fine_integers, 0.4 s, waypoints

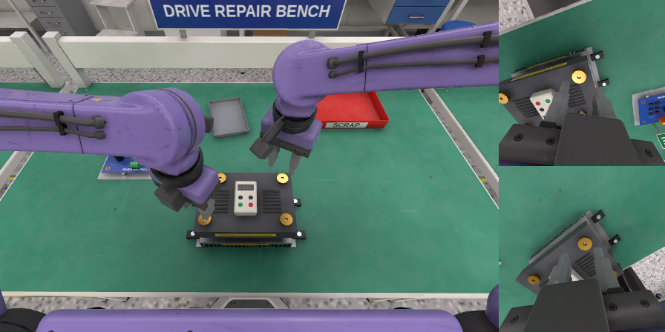R 398 -72 185, -1 0 -100, -47 -89 0, 36. L 299 97 186, 0 0 -100, 47 88 0, 37. Base. Head 0 56. Camera 122 0 575, 57 0 -82, 0 -100 0
39757,-7171,18526,30471,-7522,-72,3579,29908,9748,18604,-7563,-30490,-15,3652,0,0,0,3,9695

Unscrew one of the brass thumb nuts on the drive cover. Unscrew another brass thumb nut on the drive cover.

39372,-7635,13109,30475,-7524,-64,3579,29435,9382,13134,-7562,-30491,-18,3652,11,0,6,-8,9689
